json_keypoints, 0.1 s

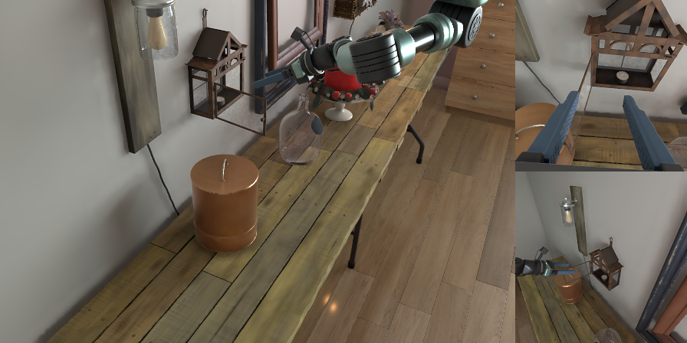R 446 -208 429, 72 -48 -50, -55 -83 0, 58. Camera 599 1056 1004, -9 -82 -57, -100 10 2
{"arm": {"points": [359.7, -150.8, 489.5, 467.8, -175.5, 429.4, 425.0, -240.2, 429.2]}}

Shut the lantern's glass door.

{"arm": {"points": [368.3, -129.1, 477.6, 476.4, -153.8, 417.4, 433.6, -218.5, 417.2]}}
